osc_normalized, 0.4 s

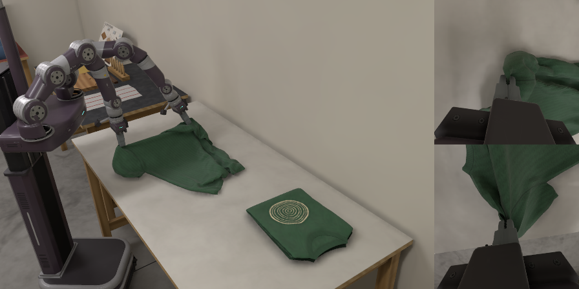R 298 95 129, 2 1 -100, 59 -81 0, 3. L 593 310 129, 38 9 -92, 56 -81 16, 5. Base. Camera 944 -1673 1137, -9 86 -50, 100 7 -6

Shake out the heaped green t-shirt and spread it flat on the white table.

[-0.147, 0.209, -0.219, -0.001, 0.010, -0.001, 0.89, -0.155, 0.207, -0.216, 0.032, 0.042, 0.010, 0.87, 0.000, 0.000, 0.000]
